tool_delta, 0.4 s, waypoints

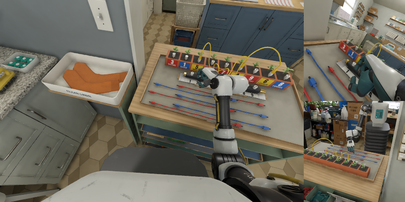R 256 548 474, -24 94 26, -9 -28 96, 10, tips 17 29 106, 18 66 107, 6 43 74, -10 41 66, -22 39 60. Base. Head 3 57. Camera 631, 0 85 53, 100 0 0

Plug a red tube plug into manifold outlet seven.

R553511534514526543501t500500500i500500500m500500501r500500499l500500500 B500500500
